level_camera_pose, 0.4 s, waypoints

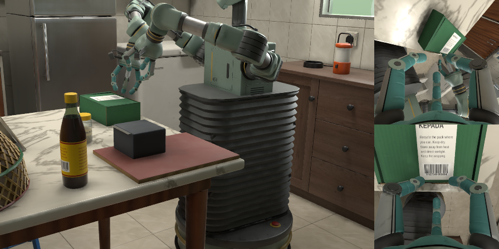R -242 356 1732, -23 96 -17, -14 14 98, 54, tips 0 -35 147, 31 18 147, -30 18 147. L -164 248 1539, -40 80 46, -92 -31 -26, 45, tips 0 30 147, 26 -16 147, -26 -15 147. Base. Camera 453, 1 27 96, 100 -2 0
R439589683477596483486514598054t500500500i500500500m500500500 L459562635460580546408469474045t500500500i500500500m500500500 B500500500

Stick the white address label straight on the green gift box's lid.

R439593682476596483486514598054 L459562635461580546408470474046t500501500i500501500m499500500
